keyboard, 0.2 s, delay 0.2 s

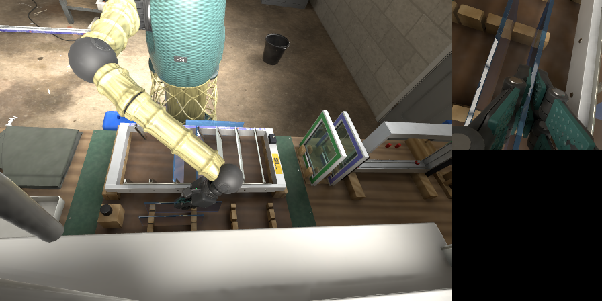R -33 780 298, -56 83 -4, -8 0 100, 5. Base. Camera 1648, 12 82 56, 99 -15 0

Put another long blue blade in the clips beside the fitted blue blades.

> r44 w1 x5
